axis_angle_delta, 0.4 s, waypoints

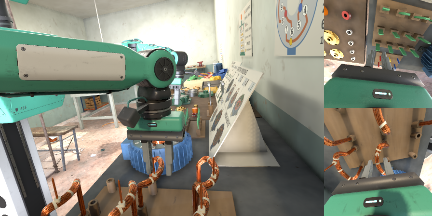R 637 -227 905, -7 0 -100, -100 1 7, 32. L 594 339 923, -14 0 -99, -1 -100 1, 21. Base. Camera 749 -571 1122, -25 94 -23, 97 22 -13

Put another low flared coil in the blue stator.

right position: 0.1 0.0 -0.5; rotation: -0.10 -0.68 -0.73 0.1
left position: 0.0 0.0 0.0
